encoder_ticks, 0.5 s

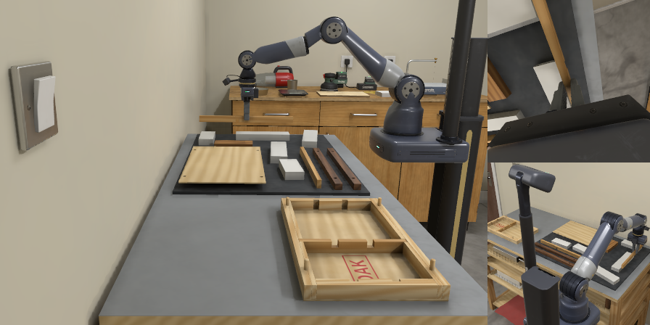R joints 3 59 45 0 76 -5, 676 -36 89, 1 0 -100, 3 -100 0, 11. Torso joints 514. Base. Camera 710 1787 409, -1 -96 -27, -100 1 1
2087,2718,2562,2049,2908,1991,11,514,0,0,2048

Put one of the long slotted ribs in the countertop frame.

1948,2641,2699,2053,2850,1833,0,514,0,0,2048
